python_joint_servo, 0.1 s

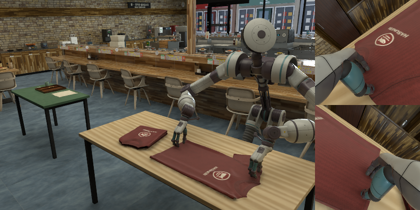R joints 46 57 -41 115 28 -63 50, 645 -299 26, -1 1 -100, 100 -1 -1, 51, tips 21 22 153, 30 94 154, 6 93 155. L joints 48 58 -44 115 28 -62 51, 646 296 25, -1 0 -100, -100 1 1, 50, tips 22 -22 153, 30 -93 155, 6 -94 154. Torso joints 450. Base. Camera 2020 898 909, -66 -69 -30, -71 70 -4
right.servo_j([0.796, 0.996, -0.713, 2.016, 0.484, -1.103, 0.880])
right.gripper.move(0.051)
right.move_thumb(0.021, 0.022, 0.153)
right.move_index(0.030, 0.094, 0.154)
right.move_middle(0.006, 0.093, 0.155)
left.servo_j([0.838, 1.015, -0.770, 2.012, 0.494, -1.081, 0.888])
left.gripper.move(0.050)
left.move_thumb(0.022, -0.022, 0.153)
left.move_index(0.030, -0.093, 0.155)
left.move_middle(0.006, -0.094, 0.154)
torso.move(0.450)
base.move(0.000, 0.000, 0.000)

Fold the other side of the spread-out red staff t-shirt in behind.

right.servo_j([0.790, 0.991, -0.715, 2.008, 0.474, -1.094, 0.881])
right.move_thumb(0.021, 0.023, 0.153)
right.move_index(0.029, 0.094, 0.154)
left.servo_j([0.832, 1.009, -0.772, 2.002, 0.484, -1.071, 0.887])
left.move_middle(0.006, -0.093, 0.154)
